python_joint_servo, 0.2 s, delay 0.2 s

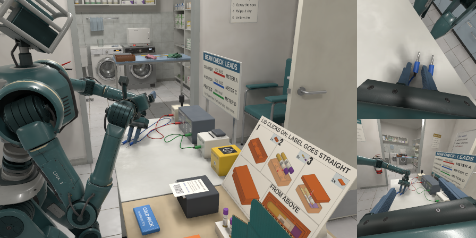R joints 19 13 9 140 -97 82 -37, 370 -91 337, 38 92 -7, 89 -34 31, 110. L joints 56 59 -73 86 -73 88 -111, 389 289 22, -38 -42 -82, -74 67 0, 27. Torso joints 404. Base. Camera 221 -1064 611, 27 90 -33, 96 -29 -1
right.servo_j([0.325, 0.220, 0.152, 2.437, -1.702, 1.434, -0.638])
right.gripper.move(0.110)
left.servo_j([0.985, 1.035, -1.274, 1.502, -1.275, 1.539, -1.932])
left.gripper.move(0.027)
torso.move(0.404)
base.move(0.000, 0.000, 0.000)

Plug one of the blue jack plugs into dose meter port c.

left.servo_j([0.980, 1.031, -1.275, 1.497, -1.279, 1.535, -1.939])
